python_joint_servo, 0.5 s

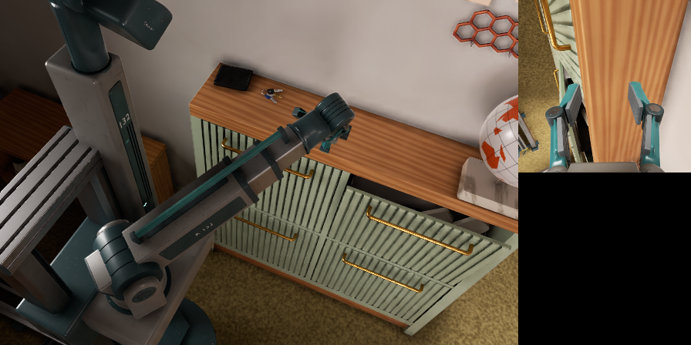R joints -55 111 57 57 17 -89 57, 349 543 1105, -3 46 -89, -1 89 46, 57. Torso joints 613. Base. Camera 441 -276 2031, -19 55 -81, 92 40 5
arm.servo_j([-0.962, 1.936, 0.057, 0.057, 0.292, -1.556, 0.998])
arm.gripper.move(0.057)
torso.move(0.613)
base.move(0.000, 0.000, 0.000)

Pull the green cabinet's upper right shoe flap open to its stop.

arm.servo_j([-0.663, 1.784, 0.046, 0.046, 0.607, -1.329, 0.641])
arm.gripper.move(0.038)
